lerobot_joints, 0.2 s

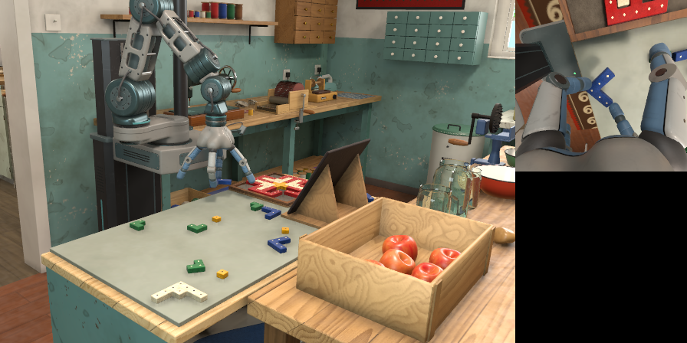R joints 80 -104 9 136 0 34 79, 336 -57 78, 0 0 -100, 56 -83 0, 51, tips 0 -35 157, 106 0 151, 0 34 157, -105 0 151. Torso joints 587. Base. Camera 1306 -1052 507, -61 74 -28, 77 64 3
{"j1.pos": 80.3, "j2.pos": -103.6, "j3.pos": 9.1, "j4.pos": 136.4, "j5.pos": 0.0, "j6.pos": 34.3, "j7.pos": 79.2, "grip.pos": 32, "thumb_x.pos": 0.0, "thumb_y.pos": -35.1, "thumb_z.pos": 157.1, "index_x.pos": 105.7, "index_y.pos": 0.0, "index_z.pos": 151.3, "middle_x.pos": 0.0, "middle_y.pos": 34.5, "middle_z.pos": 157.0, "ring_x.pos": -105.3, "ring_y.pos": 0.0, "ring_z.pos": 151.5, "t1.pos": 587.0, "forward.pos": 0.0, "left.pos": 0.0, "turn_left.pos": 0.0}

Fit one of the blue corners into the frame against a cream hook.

{"j1.pos": 77.4, "j2.pos": -105.0, "j3.pos": 9.1, "j4.pos": 136.2, "j5.pos": 0.1, "j6.pos": 34.4, "j7.pos": 74.5, "grip.pos": 23, "thumb_x.pos": 0.0, "thumb_y.pos": -30.1, "thumb_z.pos": 155.8, "index_x.pos": 105.8, "index_y.pos": 0.0, "index_z.pos": 152.0, "middle_x.pos": 0.0, "middle_y.pos": 26.4, "middle_z.pos": 154.5, "ring_x.pos": -104.9, "ring_y.pos": 0.0, "ring_z.pos": 151.7, "t1.pos": 587.0, "forward.pos": 0.0, "left.pos": 0.0, "turn_left.pos": 0.0}
